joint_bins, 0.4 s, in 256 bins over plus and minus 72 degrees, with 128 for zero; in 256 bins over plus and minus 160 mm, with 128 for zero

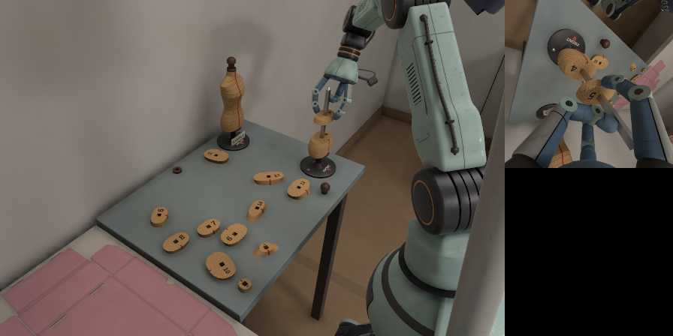R joints 56 34 82 25 84 -150, 319 -348 1005, 5 50 -87, 9 86 50, 45, tips 0 28 102, 27 14 149, -29 14 149. Torso joints 261. Base. Camera 37 634 1576, 37 -70 -61, -88 -48 1

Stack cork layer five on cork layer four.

127 135 132 129 117 124 54 128 128 128 128 128 128 128 128 128 128 128 128 128
